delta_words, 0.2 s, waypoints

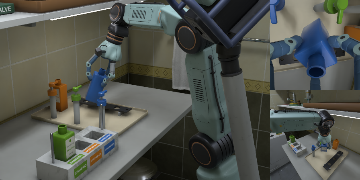R -130 419 1344, -36 93 -4, -55 -18 82, 48, tips 0 -32 146, 26 16 146, -29 18 146. Base. Camera 1428, 0 32 95, 100 0 0

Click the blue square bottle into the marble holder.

R left 13 up 47 near 63 tipnear 6 cw 16 tipright 6 close 15t500535482i460476472m541473471 B500500500
